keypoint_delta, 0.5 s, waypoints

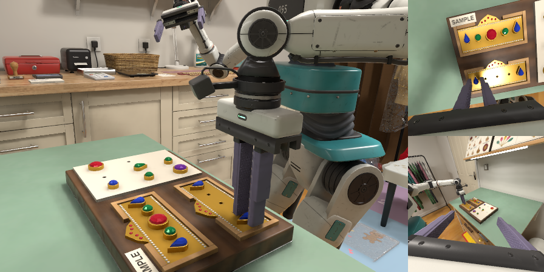R -79 -28 993, 0 39 -92, -95 30 12, 128. L 76 248 418, 0 100 0, -53 0 85, 25. Base. Camera 300, 1 29 96, 100 -3 0

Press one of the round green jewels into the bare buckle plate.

L497478510486500505496500482 B500500500
